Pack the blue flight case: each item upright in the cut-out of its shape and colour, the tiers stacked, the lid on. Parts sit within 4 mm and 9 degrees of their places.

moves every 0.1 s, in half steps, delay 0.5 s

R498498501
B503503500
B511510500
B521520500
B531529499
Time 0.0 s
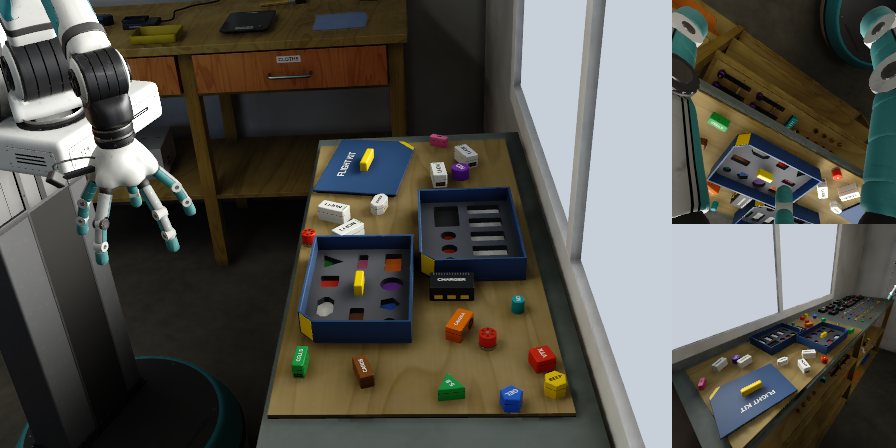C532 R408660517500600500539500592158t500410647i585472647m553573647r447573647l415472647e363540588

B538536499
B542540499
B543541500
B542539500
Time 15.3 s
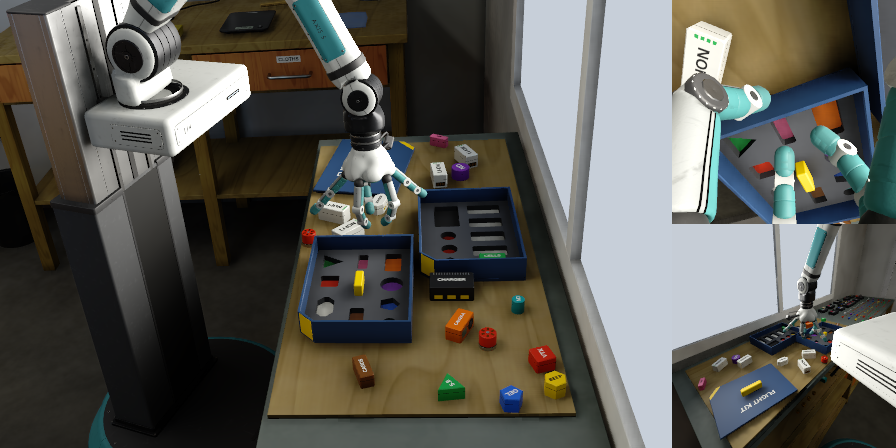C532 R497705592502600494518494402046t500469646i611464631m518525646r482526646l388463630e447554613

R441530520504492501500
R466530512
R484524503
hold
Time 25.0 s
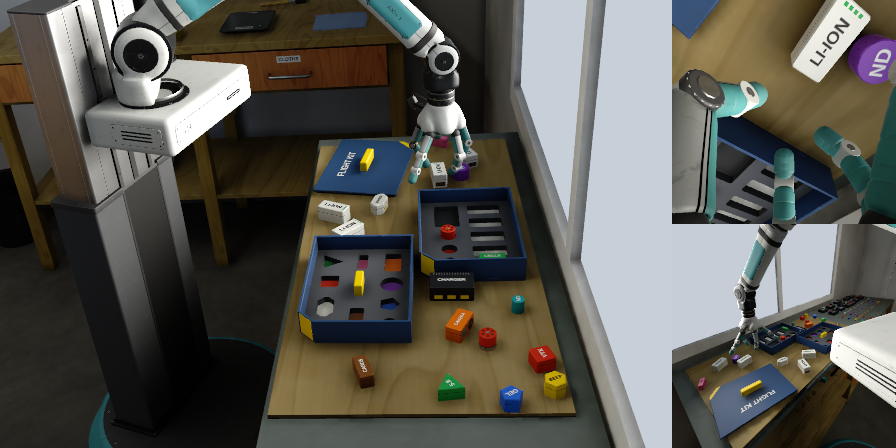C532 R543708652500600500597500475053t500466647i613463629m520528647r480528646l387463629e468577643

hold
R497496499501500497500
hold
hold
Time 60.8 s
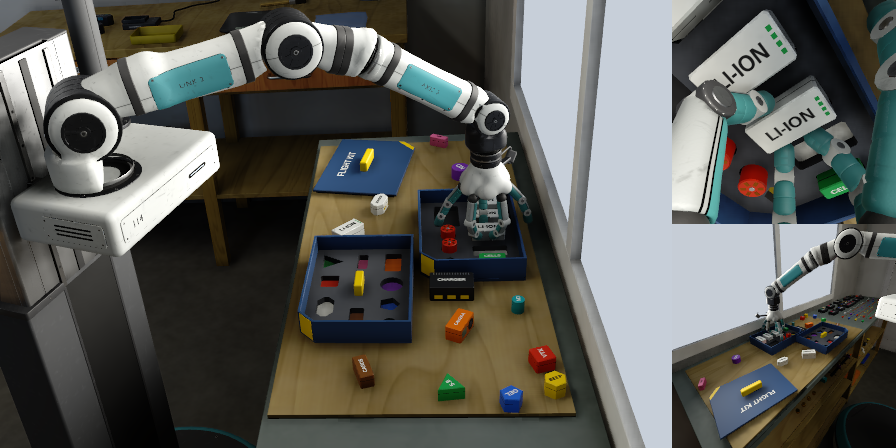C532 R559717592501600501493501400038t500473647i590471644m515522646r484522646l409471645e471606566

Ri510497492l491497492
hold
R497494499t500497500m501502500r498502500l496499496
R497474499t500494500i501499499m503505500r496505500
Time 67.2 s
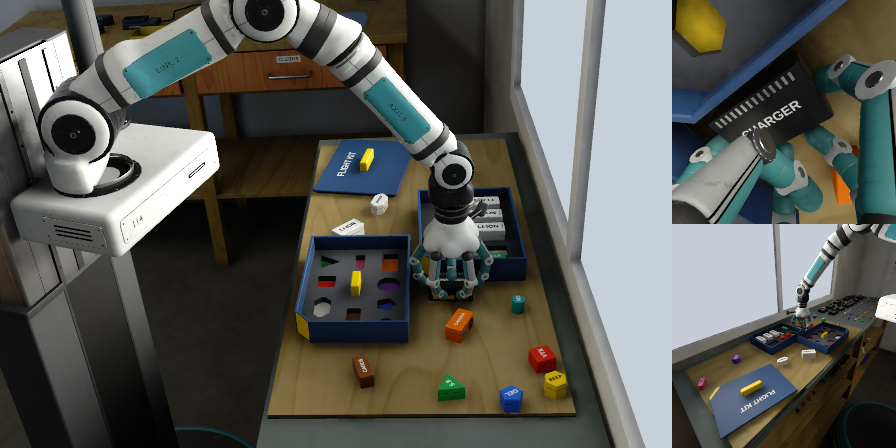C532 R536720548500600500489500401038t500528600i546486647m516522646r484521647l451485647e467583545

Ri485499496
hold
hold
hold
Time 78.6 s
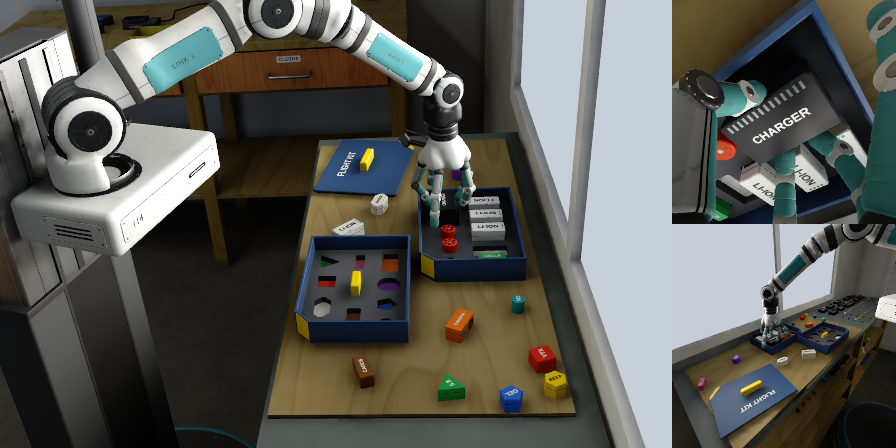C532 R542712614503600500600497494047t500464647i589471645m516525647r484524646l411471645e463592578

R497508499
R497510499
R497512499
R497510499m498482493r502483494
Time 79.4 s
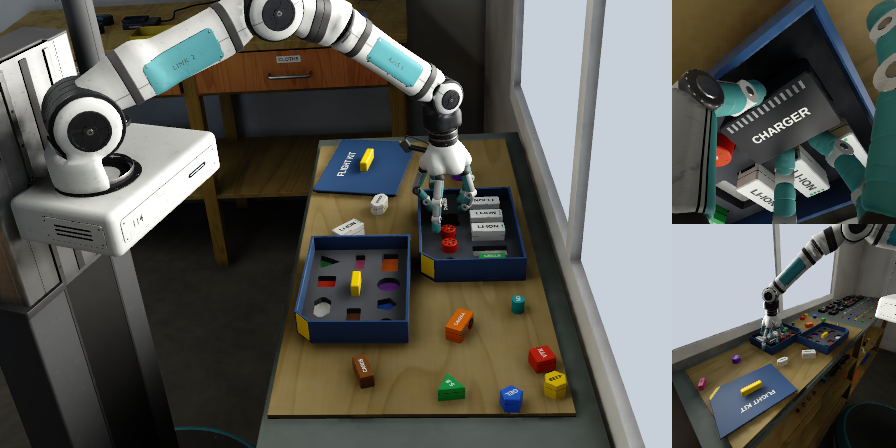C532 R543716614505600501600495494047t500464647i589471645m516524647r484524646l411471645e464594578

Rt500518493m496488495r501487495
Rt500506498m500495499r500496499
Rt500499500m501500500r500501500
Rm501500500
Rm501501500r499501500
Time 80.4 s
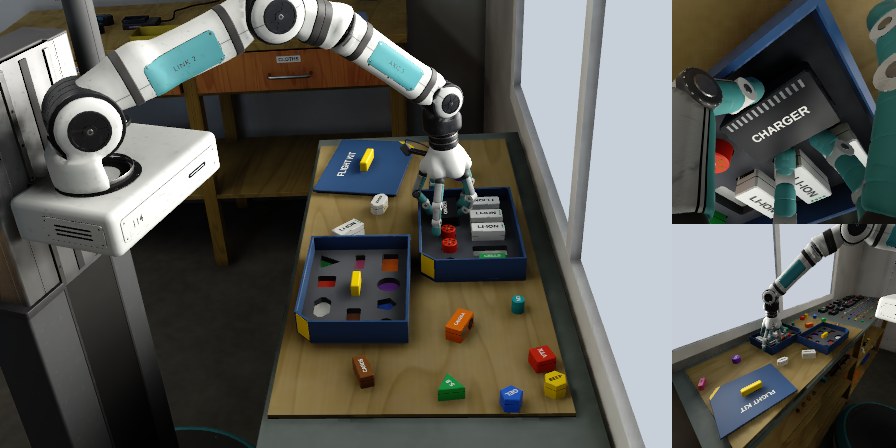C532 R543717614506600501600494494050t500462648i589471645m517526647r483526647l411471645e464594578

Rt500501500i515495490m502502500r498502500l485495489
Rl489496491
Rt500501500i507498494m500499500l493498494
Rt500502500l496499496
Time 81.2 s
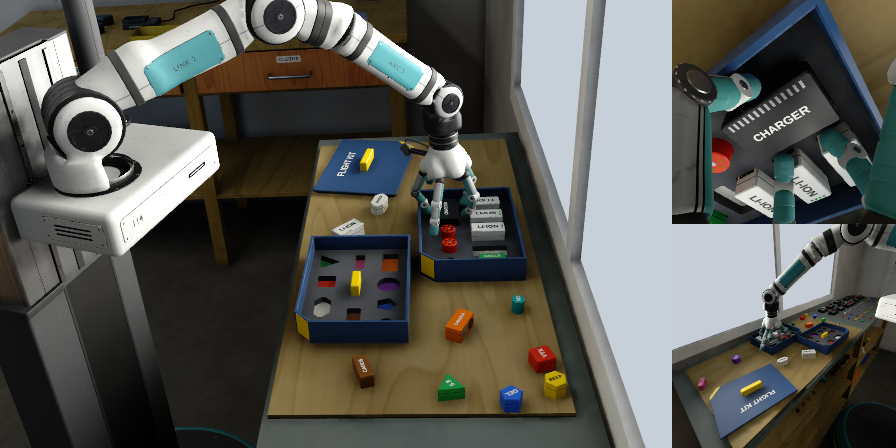C532 R543717614506600501600495494065t500459647i610464632m523533647r477532646l391464632e464595578

R486458496500504500500
R470454493501512502500
R448458490501522502500
R425470485499530503500
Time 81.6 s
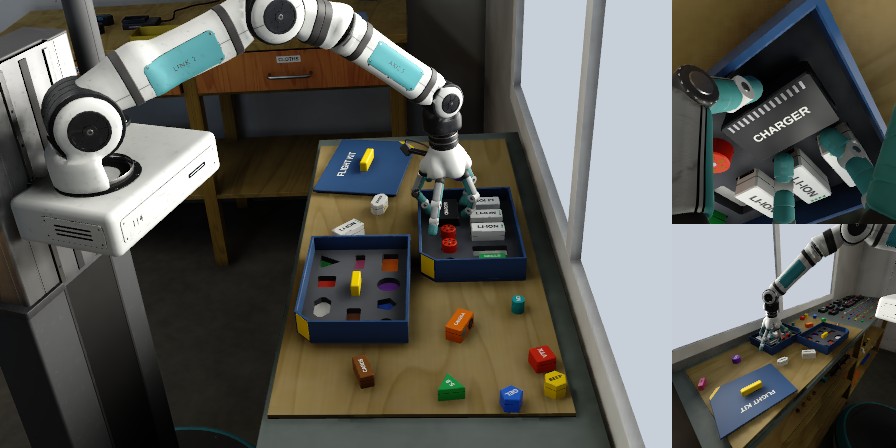C532 R543717614505600501600495494063t500461647i612464630m523532647r477532646l387463629e464594578

R408482482499536503500
R399492481501542504500
R396498480501542504500
R396500478499542504500
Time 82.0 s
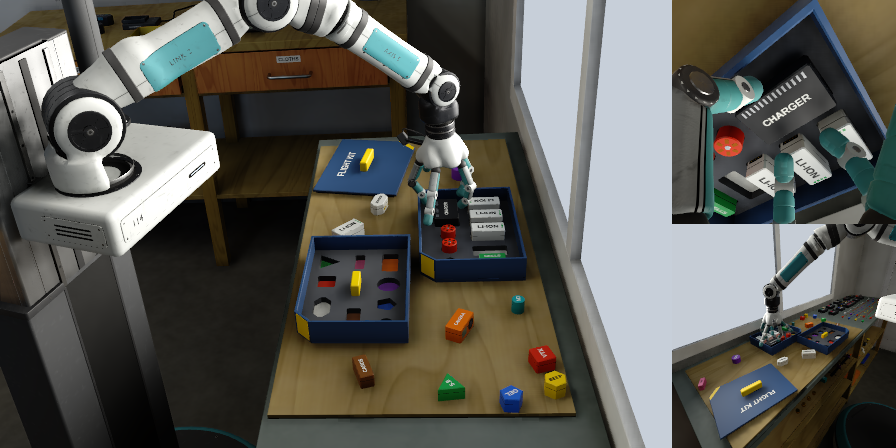C532 R539708613505600501599495487063t500461647i612464630m523532647r477532646l387463629e459584577

R396506478499542504500
R398512479501542504500
R410518482501538504500
R425522485501530502500
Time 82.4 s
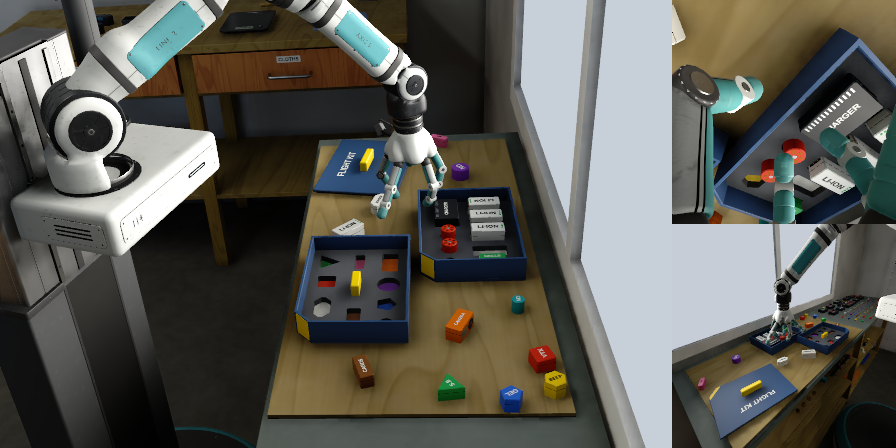C532 R519706609503600500592497460063t500461647i612464630m523532647r477532646l387463629e451570575

R450526489501520502500
R475526494501510502500
R489516497
hold
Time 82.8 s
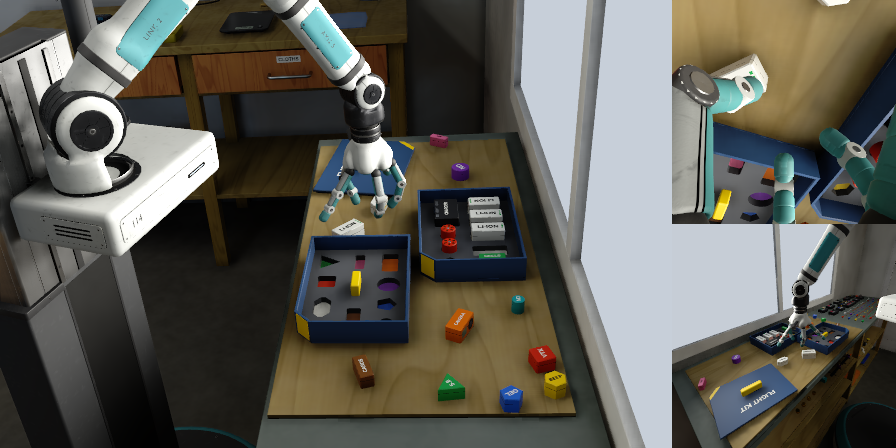C532 R497708605501600500575499434063t500461647i612464630m523532647r477532646l387463629e443562575

R497498499
hold
Rt500502500m499499500r501499500
R499502498t500505500m497496500r503497500
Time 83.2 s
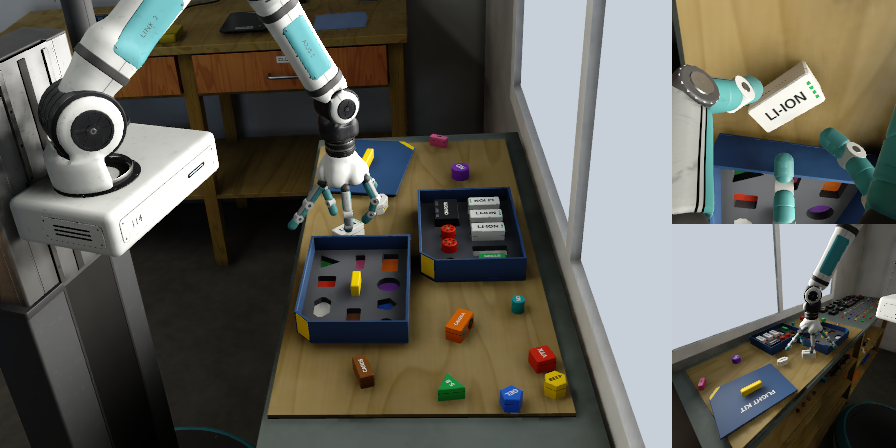C532 R488713603500600500565500424063t500461647i612464630m523532647r477532646l387463629e444563576

R499506498t500505500
R497510499502502499500t500505500m497496500r502497500
R497516499t500505500m497496500r502496500
R499520498t500505500m497496500r502496500
R499520498t500505500m497496500r502497500
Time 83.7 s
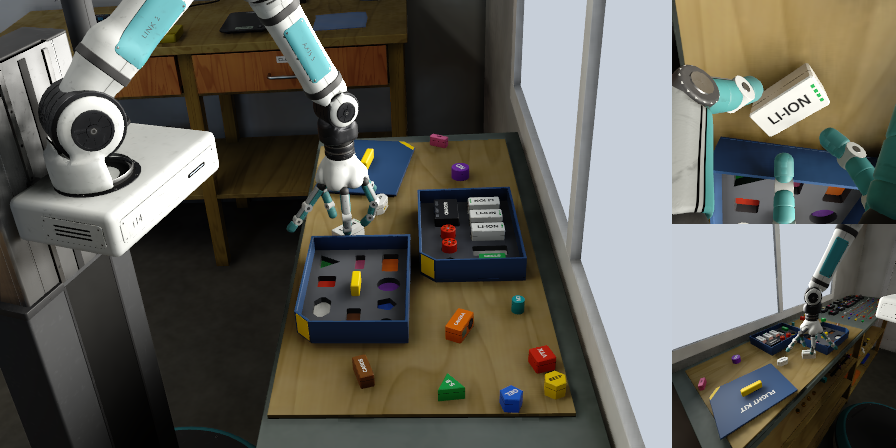C532 R488714603500600500566500425062t500462647i612464630m523531647r477532646l387463629e444563576

R497512499t500505500m497496500r503497500
Rt500505500m497496500r502497501
Rt500505500m497496500r502497501
Rt500505500m497496500r502496500
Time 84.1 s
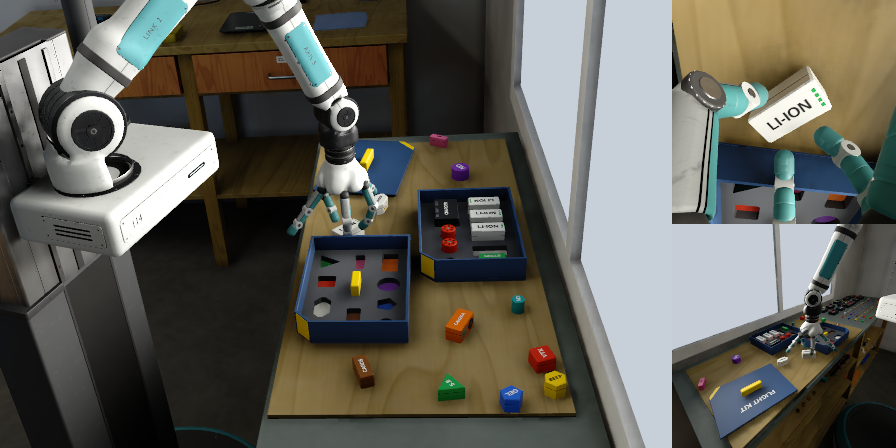C532 R488717603500600500565501424050t500468647i612464630m520527647r480528646l387463629e446565577

Rt500501500m497496500r503495500
Rm500499500r503495500
Rt500505498m497496498r502497499
Rt500513494i497501503m494492495r505494496l502501502
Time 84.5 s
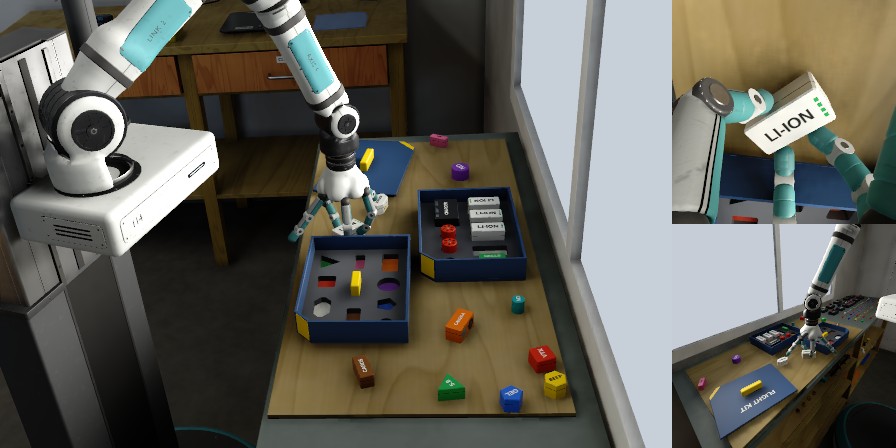C532 R488719603500600500565500424039t500474647i612464630m516522647r483524647l387463629e447567577

Rt500520490i494502505m491487492r508490493l505502505
R499494498t500520489m491485491r508487492l508502507
R501478497i494502505l507502506
R505462496499502498500i494502505m492484492r506487493l507502506
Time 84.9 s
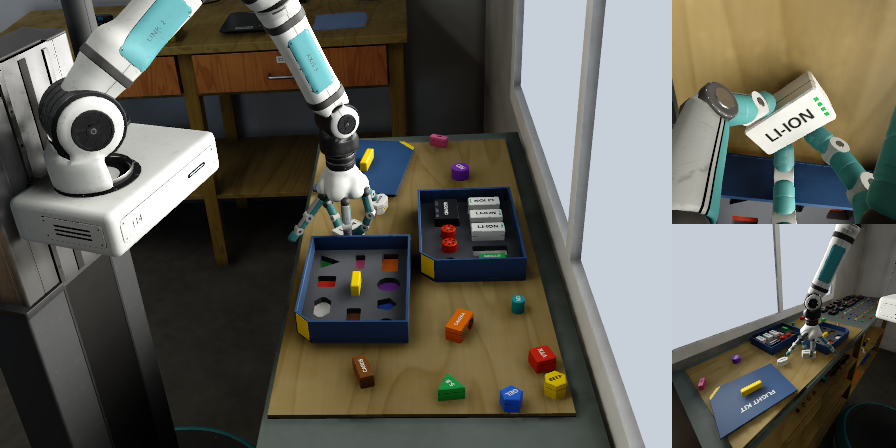C532 R488719603500600501565500424035t500475647i612464630m515521647r485521647l387463629e447567577

R524448490499508498500i494502504m493484492l506502504
R546442480500516500500i494502504
R569446473500524500500i493502504r505487494l503501502
R586458467499528498500i493502504l505502503
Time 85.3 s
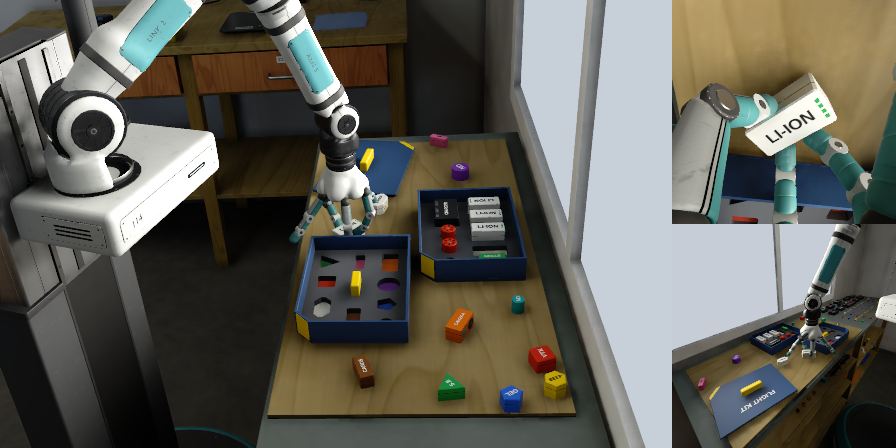C532 R488719603500600500565500424031t500478646i607465634m513520646r487520646l393465634e446566577

R594468467499530498500i493502504l506502504
R596478464499532498500i494502503m494484492l505502503
R597486463497534499500i495502503l504501502
R597492463497532499500
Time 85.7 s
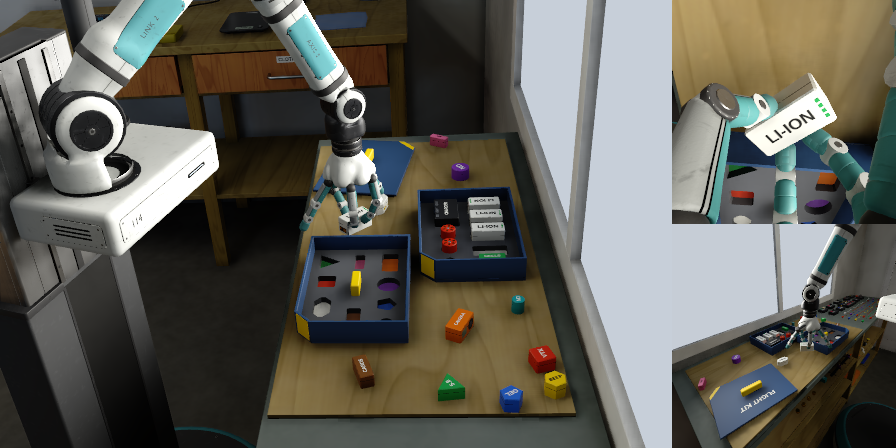C532 R496708600500600500558500419031t500478646i600468639m513520646r487520646l400467639e444561571

R597496463499532498500i497501502m494483492r504486494l502501501
R597498463499532498500l502501501
R597506463499532496500
R594514465499530496500
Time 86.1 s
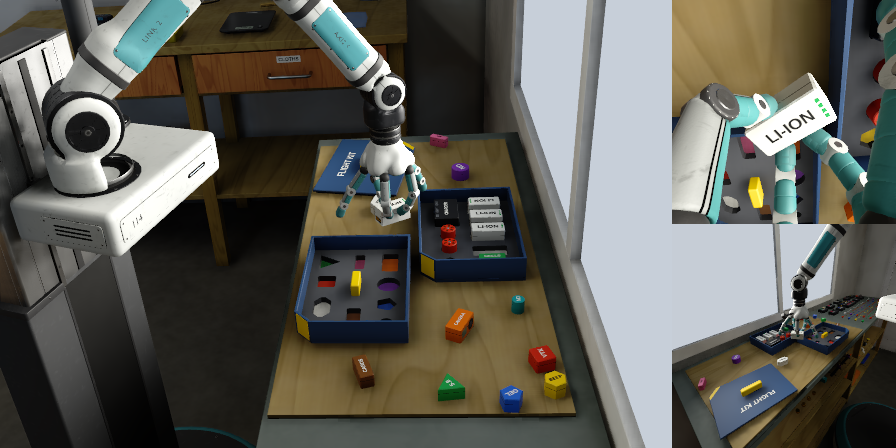C532 R517702592501600500538499407031t500478646i592470643m513520646r487520646l405469643e452566566

R582522468499528498500m495483492r504486493l502501501
R566528476499522498500
R543532484499514498500
R520528491499508498500
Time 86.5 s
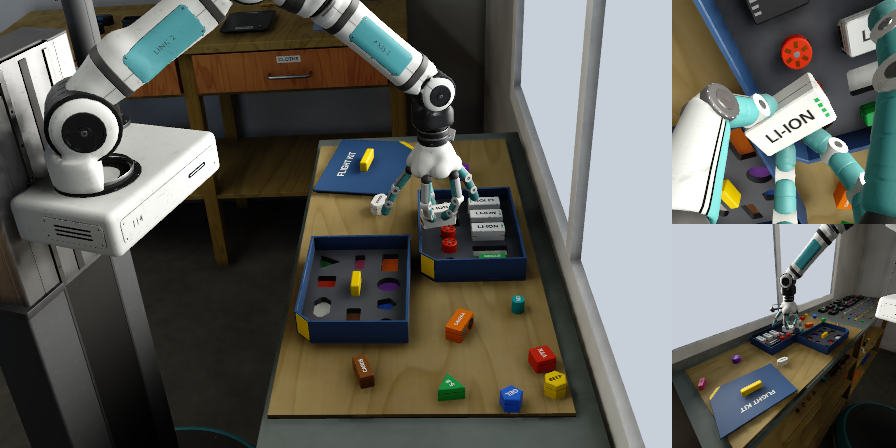C532 R539702585501600498514498401031t500478646i589471645m513520646r487520646l408470644e462579563

R505514496
R499502498
Rm496482492r503486494l501500500
hold
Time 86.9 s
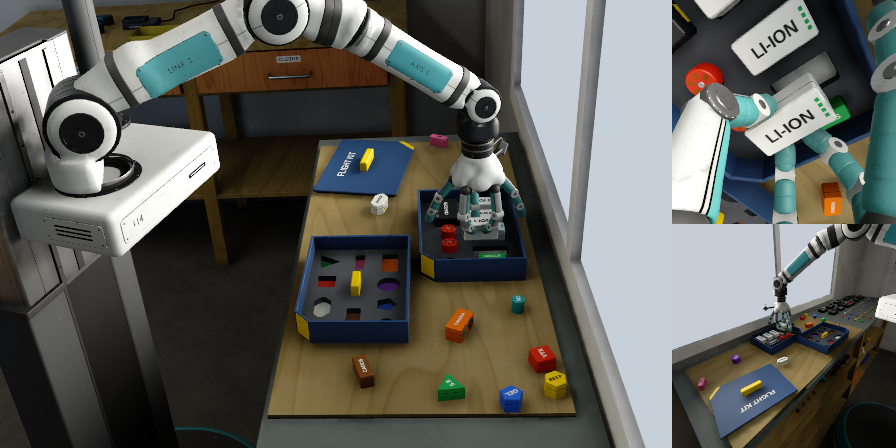C532 R556708579501600497495497400031t500477646i589471645m513519646r487520646l410471645e470594561

R497498499499500498500
R498502501501500496500
R499506503r502486494
R499506503501500497500
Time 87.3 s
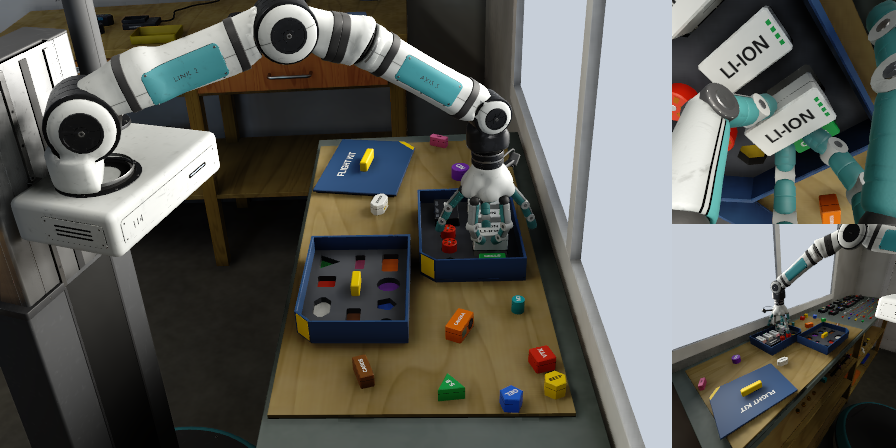C532 R558712578501600497493497400031t500477647i589471645m513519646r487520646l410471645e471597561

R498506501
R496508499
R497510499
R497510499
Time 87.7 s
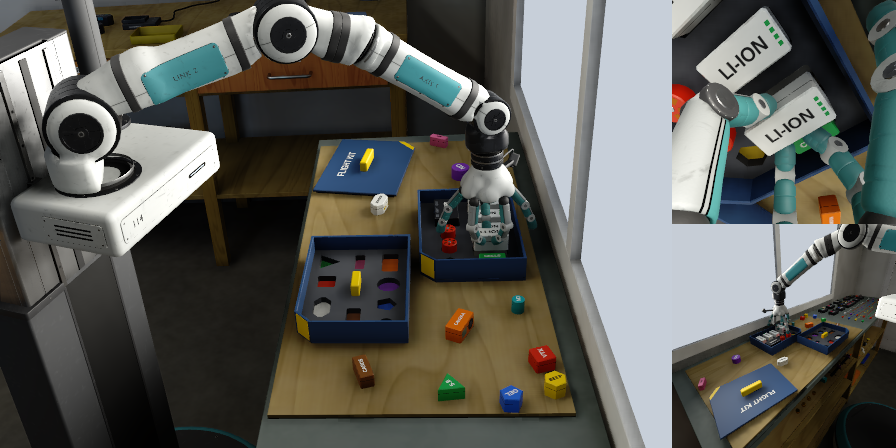C532 R558713578503600497493497400031t500477647i589471645m514519647r487520646l411471645e470597561

R497508499m497482491r501486494
hold
R497498499
hold
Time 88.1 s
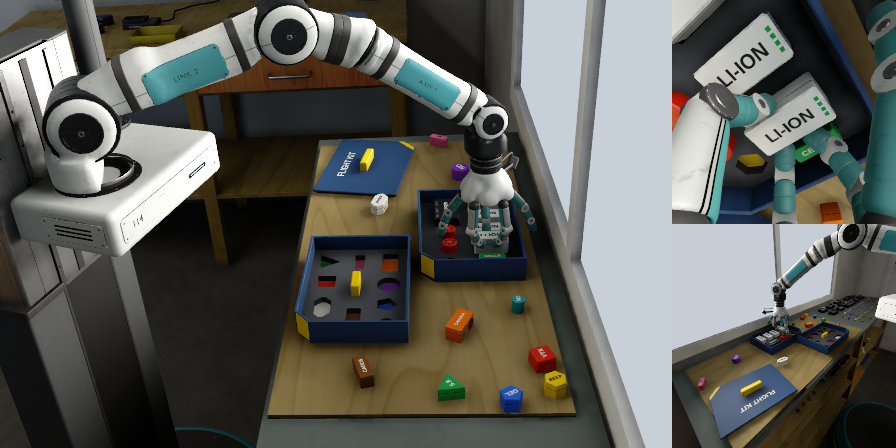C532 R558715578503600497493498400031t500477647i589471645m514519647r487519646l411471645e471598561

hold
Rt500510495m498492496r501493497
Rt500501500m500500501r501500500
Rt500499500m500501500r500501500
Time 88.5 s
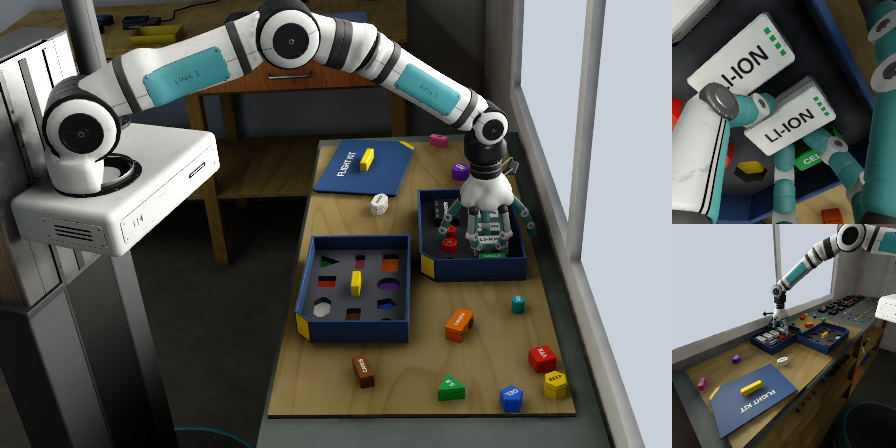C532 R558717578503600497493498400031t500477647i589471645m514519646r486519646l411471645e471599561

Rm501500500r499501500
R497498499t500500499m501500499
Rt500500499m501500499r498500499
Rt500497499m503503499r497503499
Rt500496500r497503500
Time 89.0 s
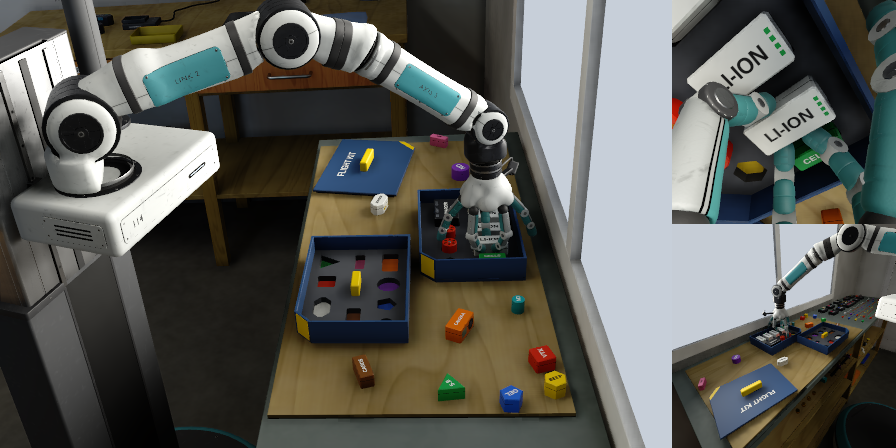C532 R558717578503600497493498400033t500475647i589471645m514520647r487520646l411471645e471599561

Rt500497500m503503500
Ri508497496m501501500l492497496
Rt500499500i511496494r500499500l489496494
hold
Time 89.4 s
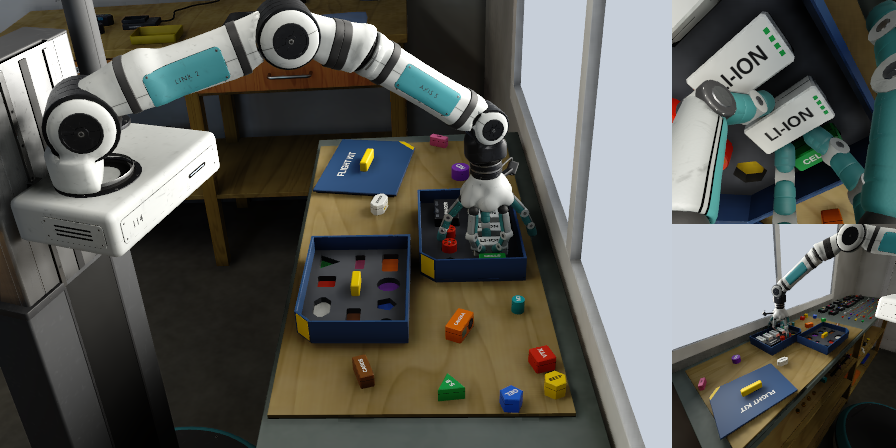C532 R558717578504600498493498400036t500474647i589471645m515521646r485521646l411471645e471599561

Rr501499500
Rl498500499
hold
R497488499t500499501
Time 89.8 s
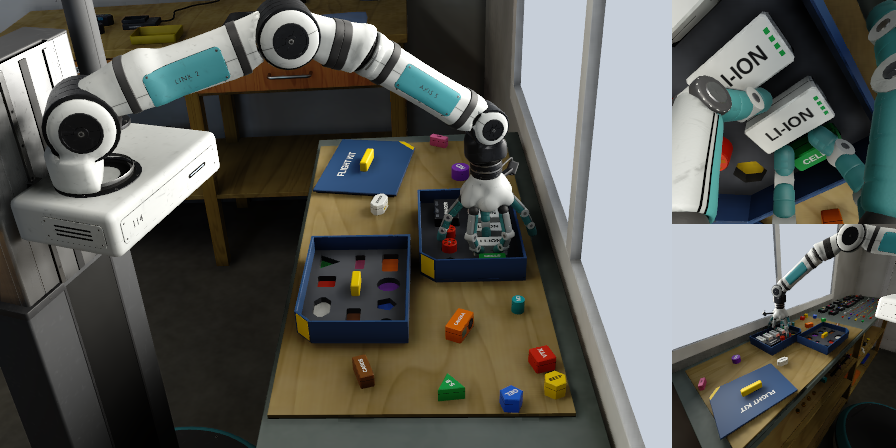C532 R558717578504600498493498400042t500471646i592470644m517524646r483524646l407470644e471599561

R497470499
R494458483500492500500i504499497l496498497
R492456456498480501500i509497494m500500501r499501501l492497494
R496462430494470500500i510497492l490497492
R498476410492460501500i509497493l492497493
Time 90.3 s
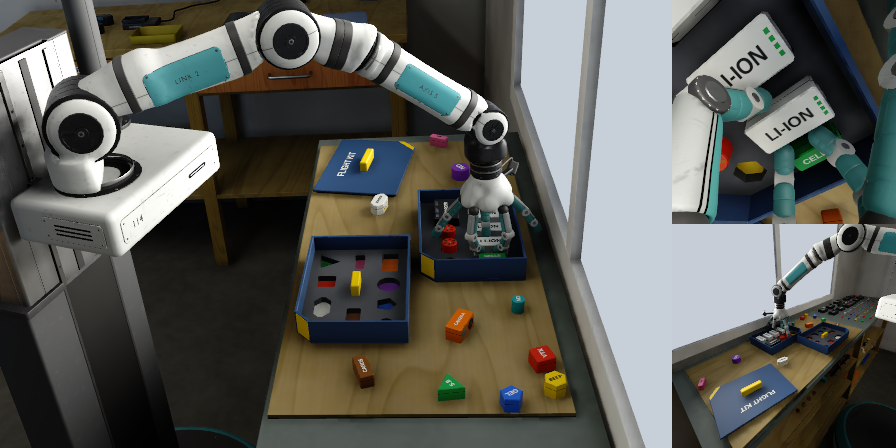C532 R558717578503600498493498400041t500471646i600468640m517524646r484523646l400468639e471599561

R500490399492456501500t500500499i506498495l494498495
R501496396494454500500
R502496398493454498500
R502498398491454497500
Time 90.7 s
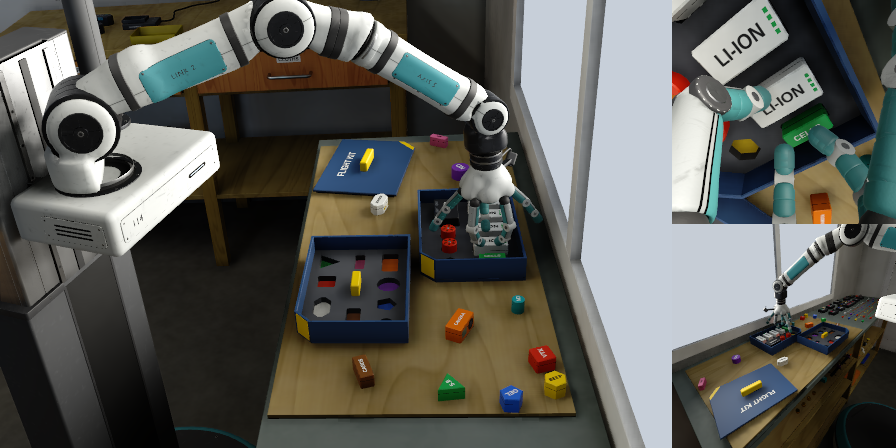C532 R557709572504600497503497400043t500470647i605466636m517524646r483523646l395466636e469591557

R504500398491454497500
R508500398492454496500
R510500398494454496500
R508502398494454496500
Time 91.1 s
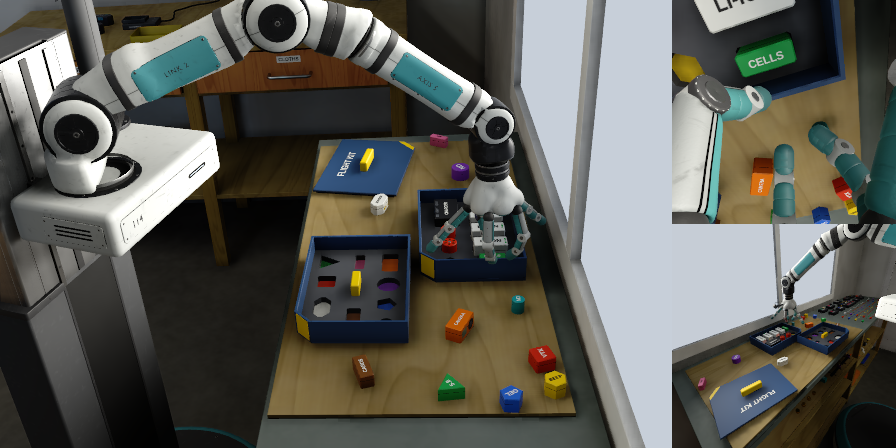C532 R558707551506600493535491407043t500470646i612464630m517524647r483524646l387463629e469588547

R510504398494456494500
R513504399494456494500
R515506398494454494500
R515506398494454494500
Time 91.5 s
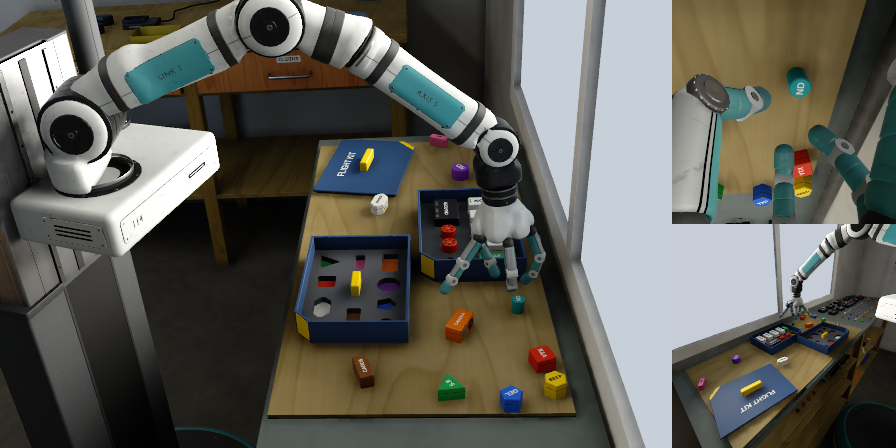C532 R560707528511599490565485425043t500470646i612463630m517524647r483524647l388463630e469587537

R515508405496458493500
R517510417497464492500
R514512434498470494500
R510514454497480497500
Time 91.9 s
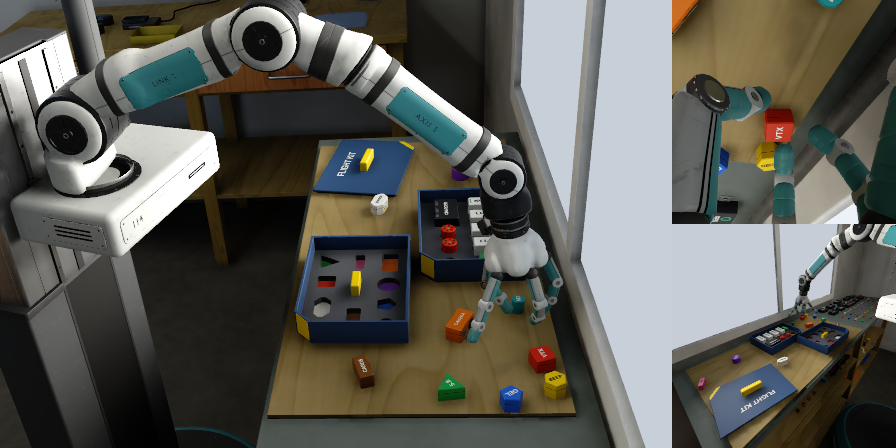C532 R563709506518598491585480452043t500470646i612463630m517524647r483524647l388463630e468590526

R506510475497488499500
R501504489499496498500
hold
hold
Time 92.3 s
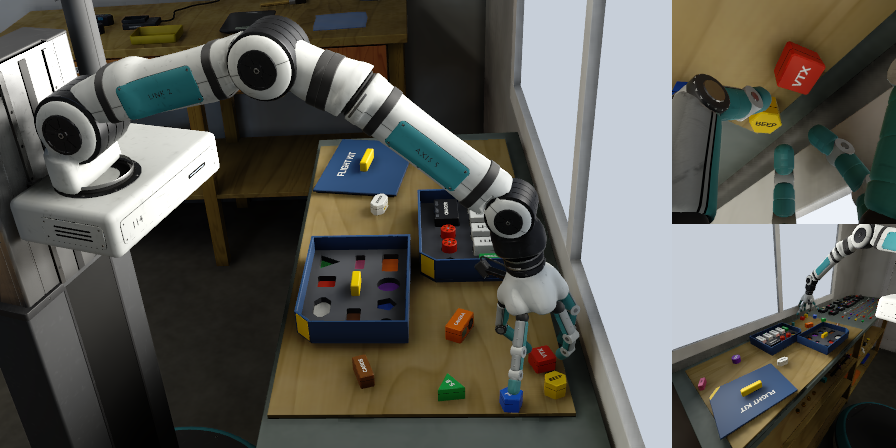C532 R567711487525597495594475479043t500470646i612463630m517524647r483524647l388463630e469598516

R496496501500500500500
R496506501
R498524501501502502500
R498534501
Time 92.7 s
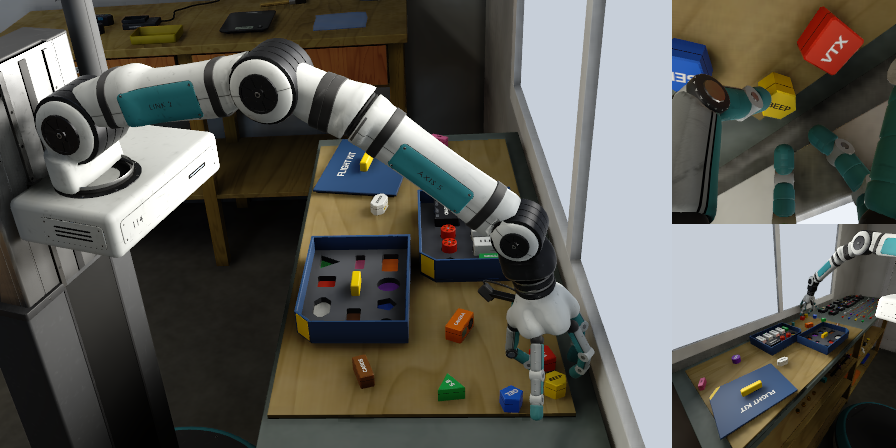C532 R569713482526596496595474486043t500470646i612463630m517524647r483524647l388463630e469601514

R497532499
R497522499
hold
hold
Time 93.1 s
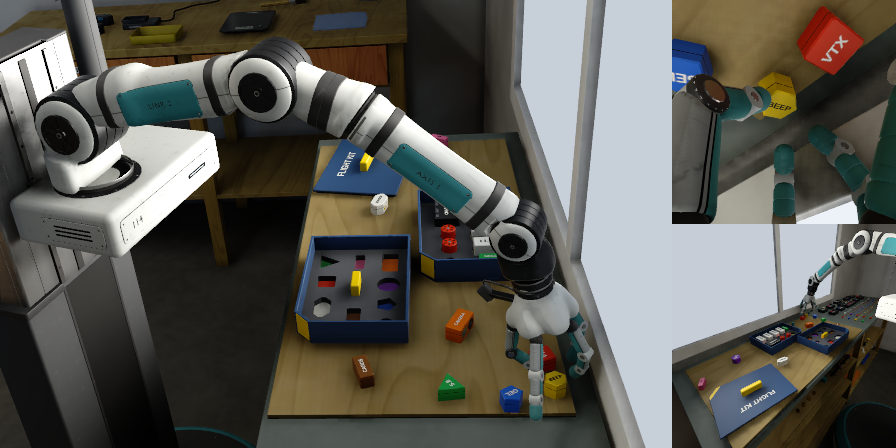C532 R569715482526596496595474486043t500470646i612463630m517524647r483524647l388463630e469603514

hold
hold
R497498499t500503500m498497500r502497500
Rt500504500m497495500r503496500
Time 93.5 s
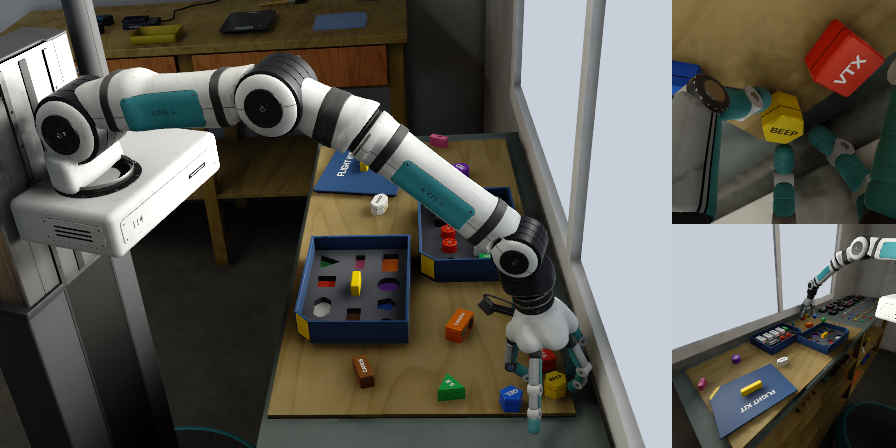C532 R569721482525597496596475485043t500470646i612463630m517524647r483524647l388463630e470608513

Rt500504500m497495500
Rt500504500m496495499r503496500
Rt500504500m496495499r503496500
Rt500502500m498498500r503496500
Rt500503498m498497498r502497498
Rt500508496i498501502m495493496r505494496l502501502
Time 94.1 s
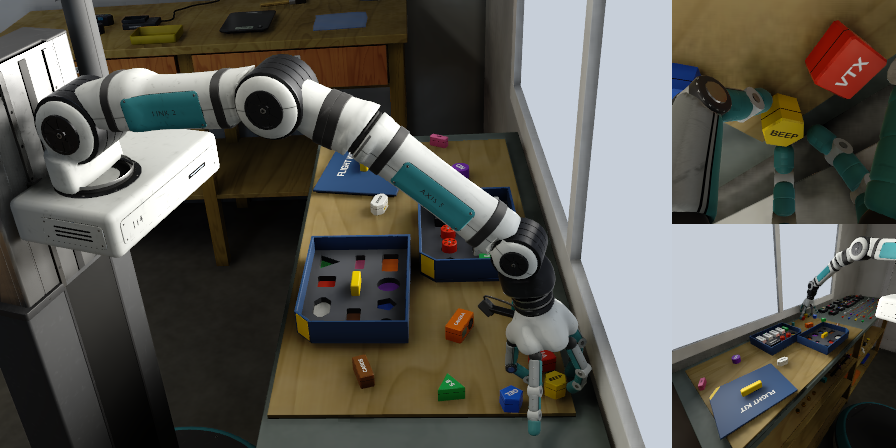C532 R569721482525597496596474485037t500473646i612463630m515521647r485521647l388463630e470608513

Rt500513493i494502505m492490493r507490493l506502505
Rt500512494i493502506m493492495r506492495l507502506
Ri494502505l506502505
Rt500511495i494502505m494493496r506493496l506502505
Ri494502505l506502505
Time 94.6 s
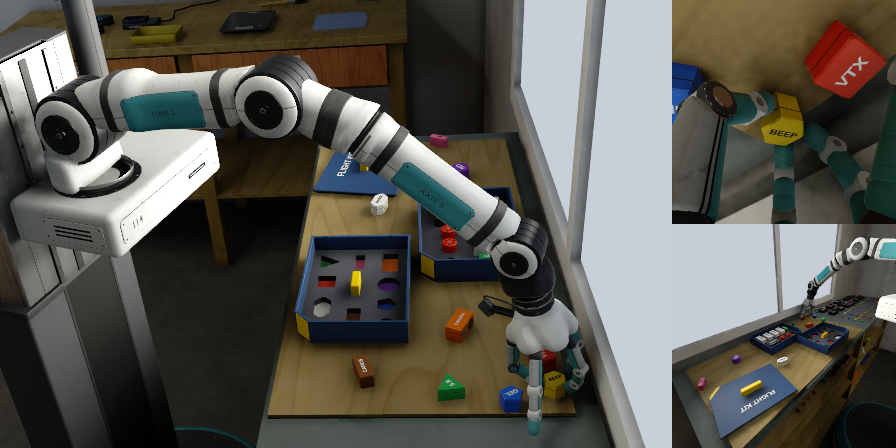C532 R569721482525597496596474485031t500475647i612464630m514518647r486519647l388463630e470608513

Ri494502504l506502504
hold
hold
Ri496501502l504501502
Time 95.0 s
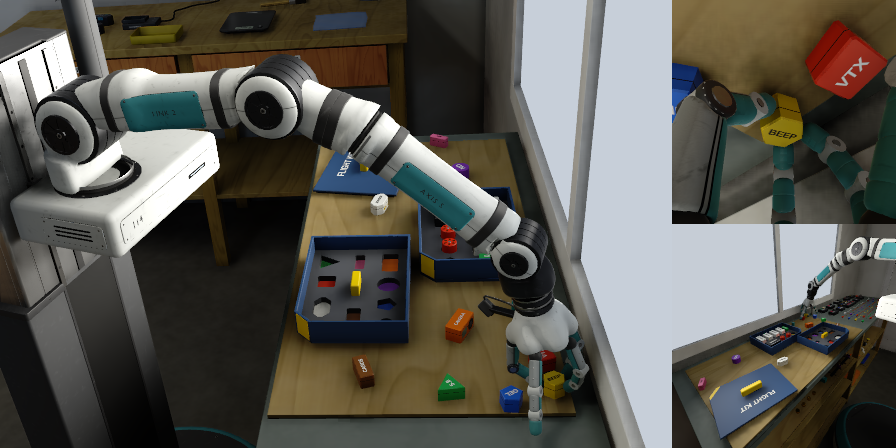C532 R569721482525597496596474485029t500476646i606466636m513517646r486518646l394466635e470608513

Ri495502503l505502503
R496488501
R495470504i495502503l505502503
R493452517
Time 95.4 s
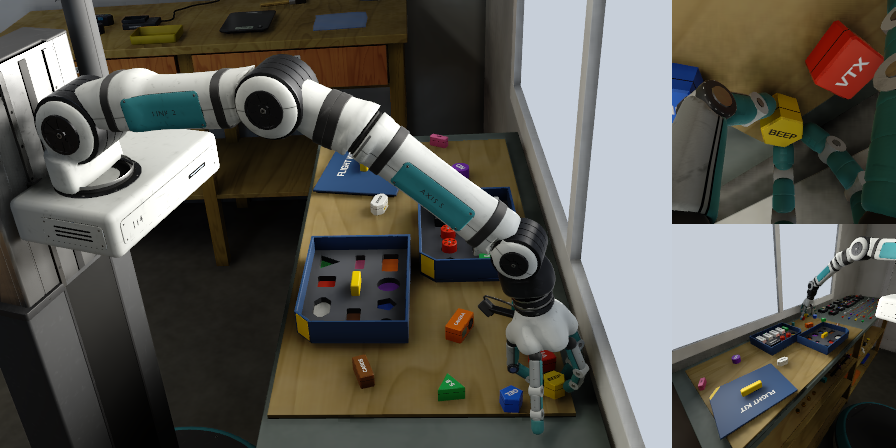C532 R569721482525597496596474485029t500476646i599468640m513517646r487518646l401468640e470608513

R484444539501498502500
R477444564499498504500
R471450583500498506500
R466460595502498506500t500513494i499500500m494492495r507492495l501500500
R463470599502498506500m493491495
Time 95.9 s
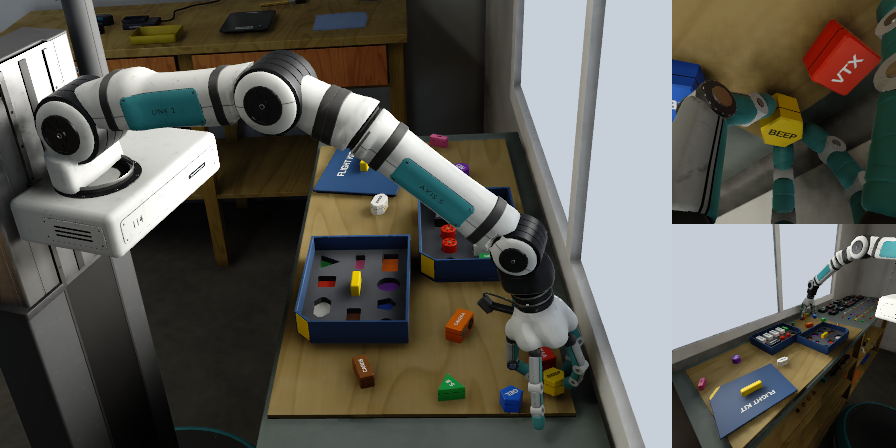C532 R569717483525597496596474485029t500476646i593470644m513517646r487518646l407470644e469602514

R464480601502496506500l501500500
R464486602503496508500i498500500l502501501
R463490603503498508500
R463494603500498506500
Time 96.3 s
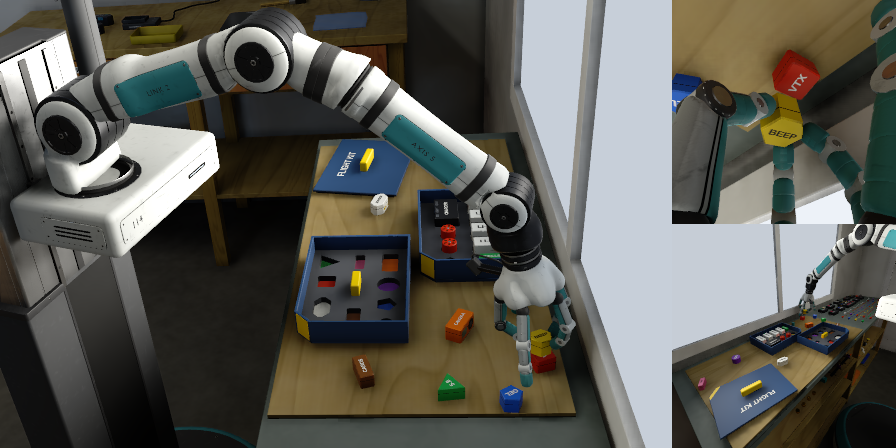C532 R564706498523597497596477487029t500476646i592471644m513517646r487518646l408470644e466587523

R463496603500496506500
R463498605503496508500
R463498603503496508500
R464498602502496506500
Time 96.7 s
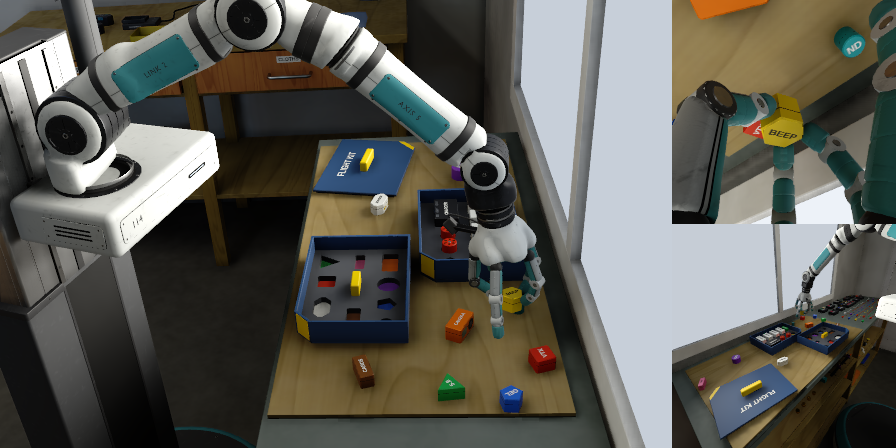C532 R556703521518598498598482489029t500476646i590471645m513517646r487518646l410471645e464578534

R466502600502498506500
R467512591502498506500
R473524572501498504500
R480536549501498502500
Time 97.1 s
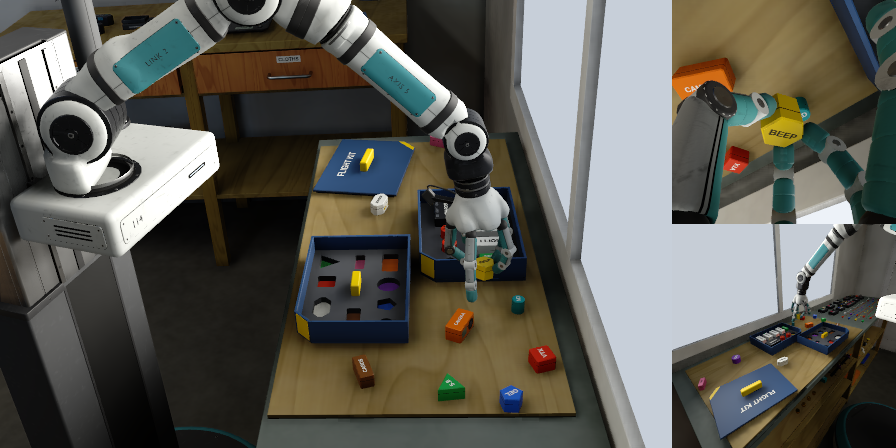C532 R548702544514599499599486491029t500476646i589471645m513517646r487518646l411471645e461574545

R488538527501498502500
R495534510
R498522501
R497508499
